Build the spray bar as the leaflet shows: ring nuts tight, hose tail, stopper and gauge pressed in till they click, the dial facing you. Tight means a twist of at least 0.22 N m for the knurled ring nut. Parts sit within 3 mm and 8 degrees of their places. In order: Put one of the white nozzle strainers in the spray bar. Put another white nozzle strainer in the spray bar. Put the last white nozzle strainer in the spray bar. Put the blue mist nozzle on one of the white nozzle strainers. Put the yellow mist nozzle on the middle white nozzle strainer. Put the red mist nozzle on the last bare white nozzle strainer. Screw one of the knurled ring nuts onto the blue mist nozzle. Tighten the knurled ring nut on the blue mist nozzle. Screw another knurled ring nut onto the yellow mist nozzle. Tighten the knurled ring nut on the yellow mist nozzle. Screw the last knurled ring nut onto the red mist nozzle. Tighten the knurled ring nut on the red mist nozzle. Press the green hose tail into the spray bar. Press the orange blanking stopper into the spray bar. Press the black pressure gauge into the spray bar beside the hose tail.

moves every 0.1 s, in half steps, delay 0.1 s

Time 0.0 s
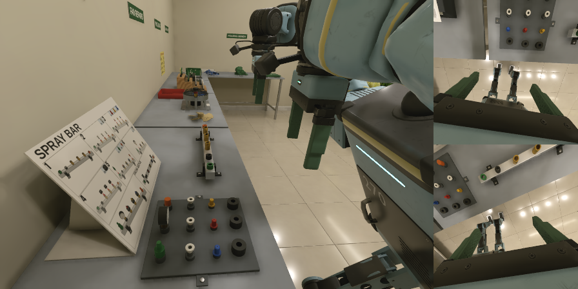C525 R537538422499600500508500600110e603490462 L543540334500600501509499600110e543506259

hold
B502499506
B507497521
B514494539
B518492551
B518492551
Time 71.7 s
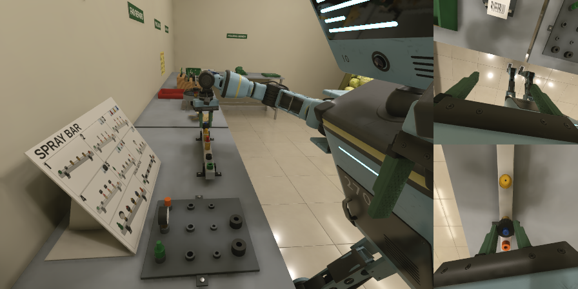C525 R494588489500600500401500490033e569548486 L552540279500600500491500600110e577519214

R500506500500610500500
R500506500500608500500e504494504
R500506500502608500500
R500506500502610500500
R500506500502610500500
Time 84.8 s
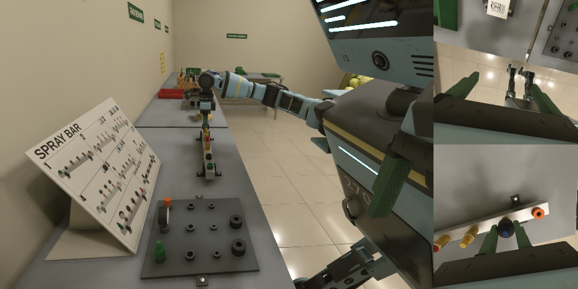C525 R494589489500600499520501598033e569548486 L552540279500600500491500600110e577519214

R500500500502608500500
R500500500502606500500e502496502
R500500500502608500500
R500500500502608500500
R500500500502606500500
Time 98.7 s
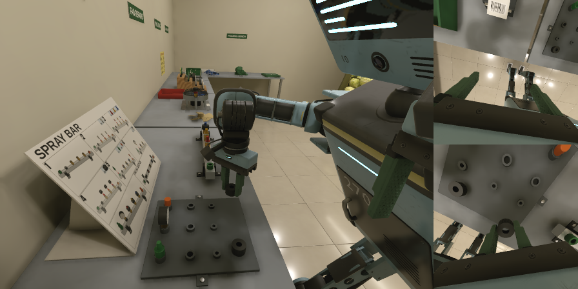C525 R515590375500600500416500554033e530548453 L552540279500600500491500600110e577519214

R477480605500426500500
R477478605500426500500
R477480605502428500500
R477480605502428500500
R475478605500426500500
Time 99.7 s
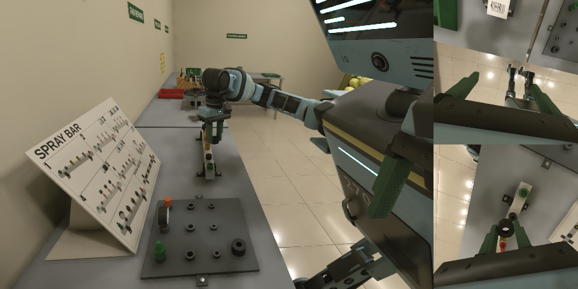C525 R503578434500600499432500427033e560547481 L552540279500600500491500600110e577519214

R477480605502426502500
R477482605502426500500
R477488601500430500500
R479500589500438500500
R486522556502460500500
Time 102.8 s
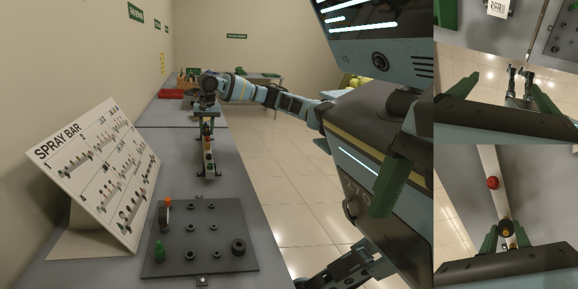C525 R496588468499600500401499514033e569550486 L552540279500600500491500600110e577519214

R500504500500610498500
R500504500500608498500
R500504500500608500500e502496502
R500504500500608500500
R500504500500610500500
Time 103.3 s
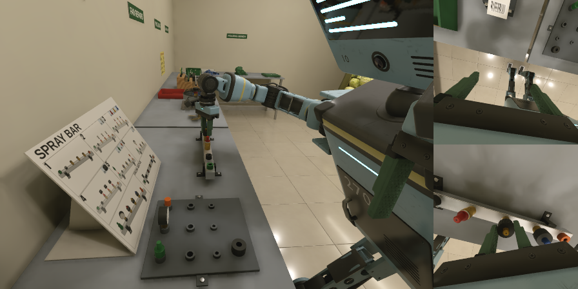C525 R496588468499600500460500591033e569549486 L552540279500600500491500600110e577519214

R500504500500610500500
R500504500500610498500
R500504500500608498500
R500504500502608500500e498498500
R500504500502610500500
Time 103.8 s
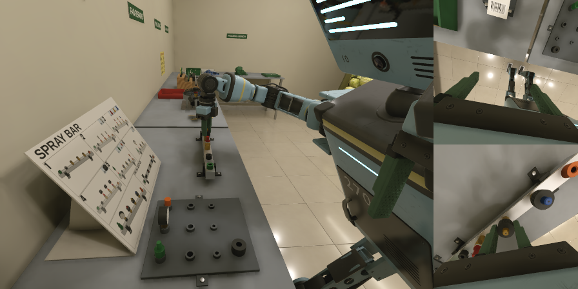C525 R496588468500600500557500582033e569550486 L552540279500600500491500600110e577519214

R500504500500610500500
R500504502500608498500
R500504502500608498500e498496500
R500504500502610500500
R500504500502610500500
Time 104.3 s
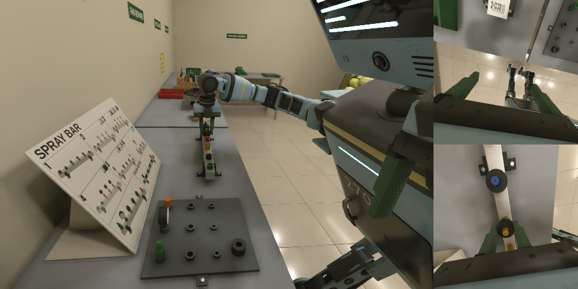C525 R496588468499600500600501494033e569549486 L552540279500600500491500600110e577519214

R500504500500608498500
R500504500500608500500
R500504500500600500500
R500504500500564498500
hold
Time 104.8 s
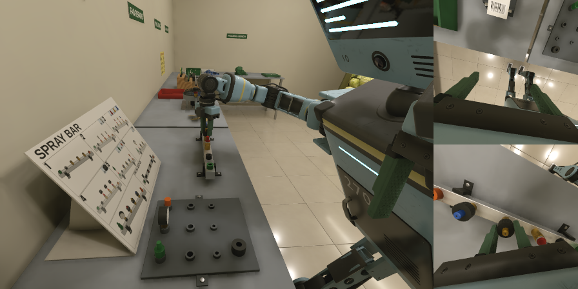C525 R496588468500600500558500419033e569550485 L552540279500600500491500600110e577519214

R500504500500504500500
hold
R500504500500500500510
hold
hold
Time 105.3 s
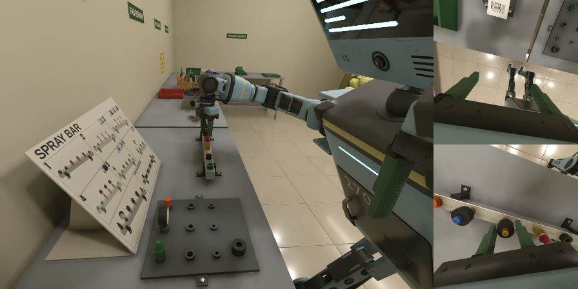C525 R496589468500600500558500418043e569550486 L552540279500600500491500600110e577519214

hold
R500500500500492500500
R500500502500454500500e500490502
R500500502500412500500
R500498500500394500500
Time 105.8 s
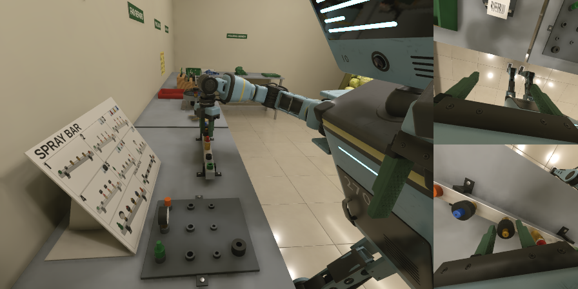C525 R496589468500600500582500443043e569549486 L552540279500600500491500600110e577519214

R500500498500392498500
R500500500500390498500
R500500500498390500500
R500500500498390500500
R500498500500392500500
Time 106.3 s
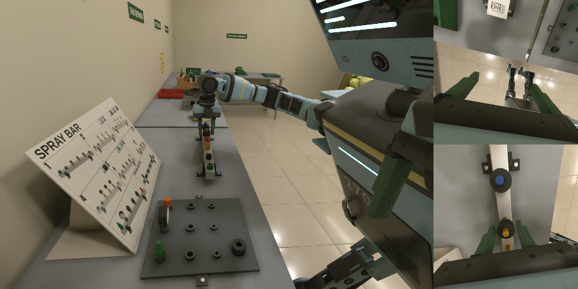C525 R496589468500600500591500542043e569550485 L552540279500600500491500600110e577519214

R500498500500390500500
R500500500500390500500e502494502
R500500500500390500500
R500498500500390500500
R500500500500390498500
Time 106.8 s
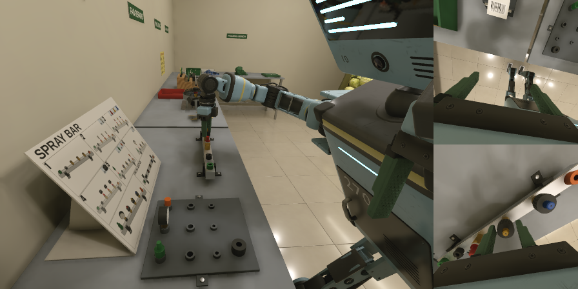C525 R496589468500600500510500599043e569550486 L552540279500600500491500600110e577519214

R500500500498390498500
R500502500498392500500
R500500500500392500500
R500498500500390500500e498496500
R500500500500390500500
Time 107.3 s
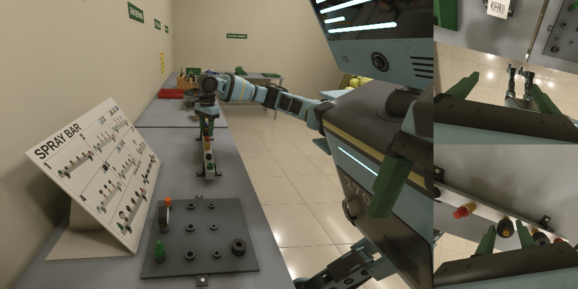C525 R496589468500600500419500559043e568550485 L552540279500600500491500600110e577519214

R500500500500390500500
R500500500500390500500
R500498500498390500500
R500500500498398500500e502494502
R500502500500438500500
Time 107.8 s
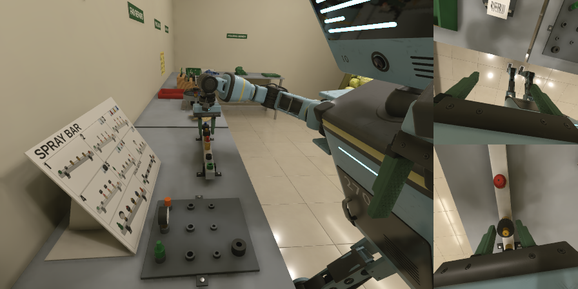C525 R496589468500600500407500462043e569550485 L552540279500600500491500600110e577519214

R500500500500478500500
R500500500
R500500500500500500485
hold
hold
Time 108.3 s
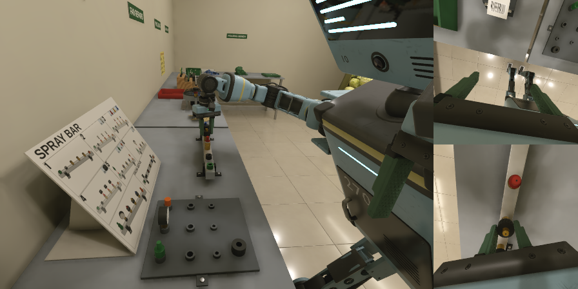C525 R496588468500600500412500453033e569549485 L552540279500600500491500600110e577519214

hold
R500500500500508500493
R500500500500546500504
R500500500502586500500
R500500500502604500500
R500500500500608500500
